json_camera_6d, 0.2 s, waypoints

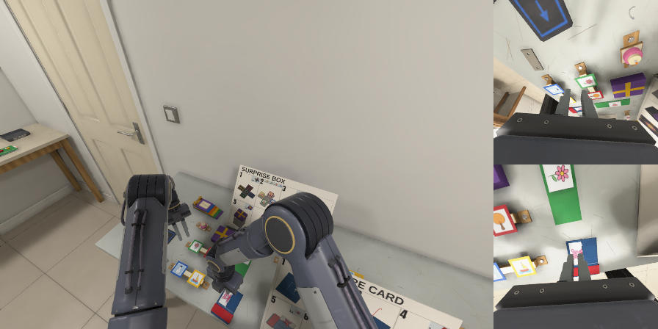R -70 430 699, 0 80 60, 85 32 -43, 7. L -259 292 829, 30 94 17, 82 -35 45, 20. Base. Camera 818, 0 -79 -61
{"right": {"position": [-0.070, 0.430, 0.699], "rotation": [0.531, -0.513, 0.675, 0.847, 0.317, -0.426], "gripper": 0.007}, "left": {"position": [-0.259, 0.292, 0.829], "rotation": [-0.484, -0.001, 0.875, 0.821, -0.347, 0.453], "gripper": 0.020}, "base": [0.000, 0.000, 0.000]}

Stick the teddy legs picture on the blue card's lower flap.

{"right": {"position": [-0.041, 0.393, 0.712], "rotation": [0.714, -0.423, 0.558, 0.700, 0.427, -0.572], "gripper": 0.042}, "left": {"position": [-0.259, 0.292, 0.829], "rotation": [-0.484, -0.002, 0.875, 0.821, -0.346, 0.454], "gripper": 0.020}, "base": [0.000, 0.000, 0.000]}
